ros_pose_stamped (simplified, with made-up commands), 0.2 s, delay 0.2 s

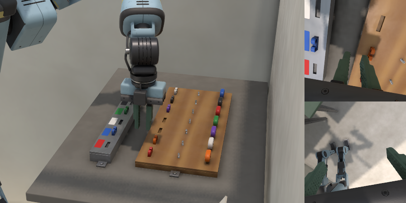R 331 -320 332, 0 0 -100, 0 -100 0, 110. L 457 360 68, 0 -1 -100, 83 55 -1, 20. Base. Camera 1327 -462 720, -64 63 -44, 70 72 1
right_pose: {position: {x: 0.3308, y: -0.3198, z: 0.3320}, orientation: {x: 1.000, y: 0.000, z: 0.000, w: 0.000}}
right_gripper: {position: 0.1100}
left_pose: {position: {x: 0.4570, y: 0.3600, z: 0.0679}, orientation: {x: 0.472, y: 0.882, z: -0.004, w: 0.000}}
left_gripper: {position: 0.0197}
base: {forward: 0.0000, left: 0.0000, turn_left: 0.000}

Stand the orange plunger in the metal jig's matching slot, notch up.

right_pose: {position: {x: 0.3307, y: -0.3199, z: 0.3320}, orientation: {x: 1.000, y: 0.000, z: 0.000, w: 0.000}}
left_pose: {position: {x: 0.4858, y: 0.3791, z: 0.0575}, orientation: {x: 0.472, y: 0.882, z: -0.002, w: 0.002}}
